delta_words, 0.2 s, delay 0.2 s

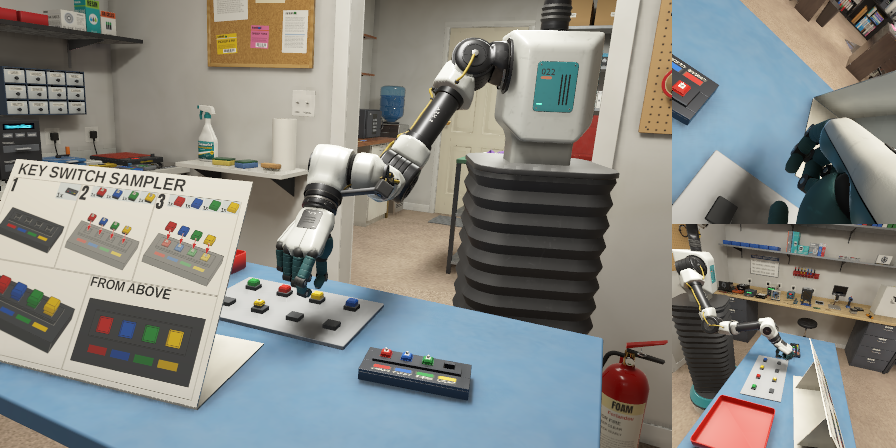R -26 312 803, 0 100 0, -36 0 -93, 16, tips 17 25 107, 17 69 108, 6 43 74, -10 40 66, -21 39 59. Base. Camera 1234, 1 23 97, 100 -4 0

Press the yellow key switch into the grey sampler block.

R left 70 down 12 away 52 cw 2 open 1t500499500i500501500m500500500r500501500l500500500 B500500500
